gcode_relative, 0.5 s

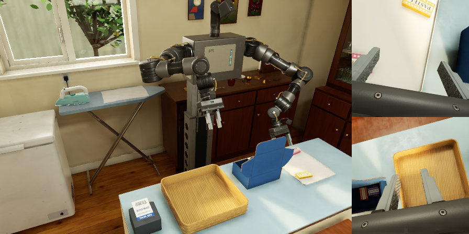R 615 -292 1230, 56 0 -83, 0 -100 0, 34. L 520 257 921, 60 3 -80, 5 -100 0, 97. Base. Camera 1467 -809 1795, -83 32 -47, 37 93 -1

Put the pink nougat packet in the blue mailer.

T2 G91 G1 X-26.8 Y95.0 Z-27.4 A0.1 B-0.9 C0.8 S96.7
